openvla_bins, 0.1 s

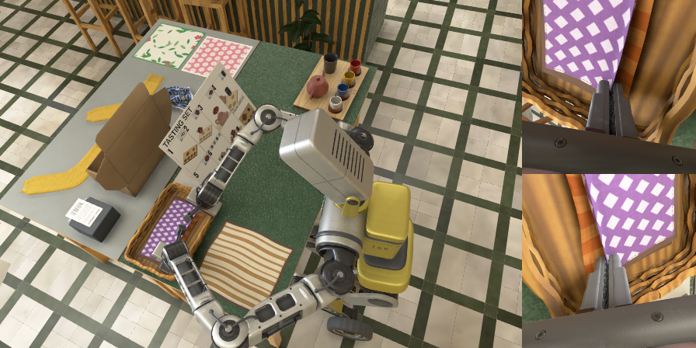R -223 125 1305, -33 31 89, -84 -52 -13, 3. L -311 288 1216, -34 31 89, 84 53 13, 3. Base. Camera 1186, -10 -52 -85

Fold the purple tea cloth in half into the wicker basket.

129 129 128 128 128 128 0 128 128 128 128 128 128 5 128 128 128
